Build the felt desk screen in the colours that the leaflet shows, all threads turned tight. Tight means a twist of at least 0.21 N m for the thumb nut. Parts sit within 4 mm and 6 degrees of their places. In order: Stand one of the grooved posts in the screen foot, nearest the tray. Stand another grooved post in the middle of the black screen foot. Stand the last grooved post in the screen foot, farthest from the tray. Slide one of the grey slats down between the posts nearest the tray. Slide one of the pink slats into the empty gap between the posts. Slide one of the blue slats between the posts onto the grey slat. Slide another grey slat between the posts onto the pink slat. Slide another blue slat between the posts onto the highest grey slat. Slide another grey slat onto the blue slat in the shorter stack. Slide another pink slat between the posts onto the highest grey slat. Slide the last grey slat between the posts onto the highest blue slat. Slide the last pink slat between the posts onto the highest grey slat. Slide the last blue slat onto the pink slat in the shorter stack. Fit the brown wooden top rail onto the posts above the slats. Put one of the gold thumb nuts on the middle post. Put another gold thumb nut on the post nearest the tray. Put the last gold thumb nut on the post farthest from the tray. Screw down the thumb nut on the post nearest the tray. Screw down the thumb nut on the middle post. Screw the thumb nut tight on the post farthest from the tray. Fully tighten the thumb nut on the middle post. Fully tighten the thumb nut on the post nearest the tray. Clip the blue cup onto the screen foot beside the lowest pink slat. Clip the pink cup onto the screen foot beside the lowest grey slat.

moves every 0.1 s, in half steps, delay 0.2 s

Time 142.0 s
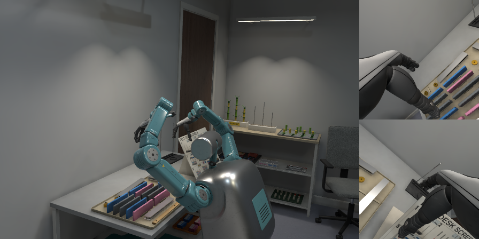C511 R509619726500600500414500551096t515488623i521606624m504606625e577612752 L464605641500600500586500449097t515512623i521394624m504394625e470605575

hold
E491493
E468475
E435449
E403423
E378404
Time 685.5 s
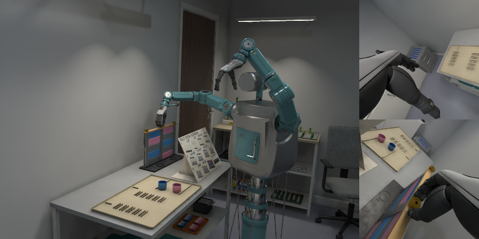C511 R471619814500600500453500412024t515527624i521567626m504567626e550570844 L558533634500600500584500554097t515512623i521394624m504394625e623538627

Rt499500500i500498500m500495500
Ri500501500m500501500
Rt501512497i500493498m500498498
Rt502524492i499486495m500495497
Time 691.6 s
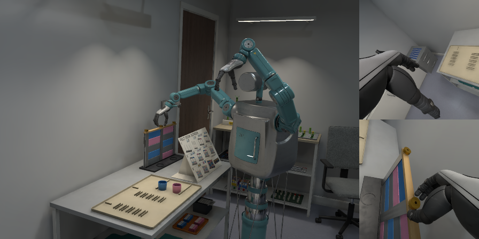C511 R471618814500600500416500446036t514521624i521573625m504572625e559558845 L558533634500600500584500554097t515512623i521394624m504394625e623538627

R499500501500420500500
R499500501501420501500
R501504501500438500500
R501508501501464499500
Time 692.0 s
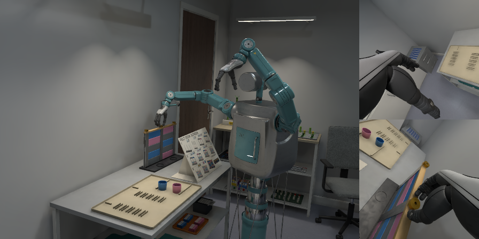C511 R471618814499600499458499409036t515521624i521572625m504572625e549574843 L558533634500600500584500554097t515512623i521394624m504394625e623538627

R501506501501484499500
hold
hold
hold
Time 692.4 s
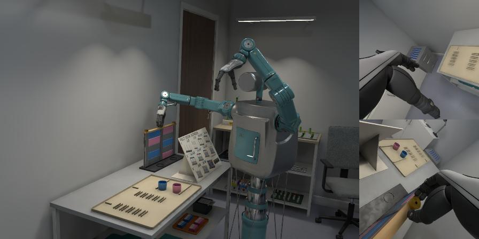C511 R471619814500600499474499403036t515521624i521572625m504572625e544581840 L558533634500600500584500554097t515512623i521394624m504394625e623538627

hold
hold
R501498501
hold
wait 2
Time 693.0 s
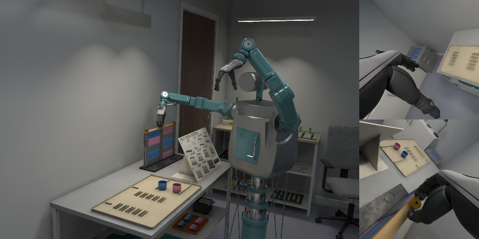C511 R472619814500600500474500403036t515521624i521572625m504572625e544580841 L558533634500600500584500554097t515512623i521394624m504394625e623538627

Rt501504501i500494500m500494500
Rt501510501i500489500m500489500
Rt500511500i500489500
Rt500505499i500497499m500498499
Rt501512496i500492497m501498498
Rt503524491i499485494m501494496
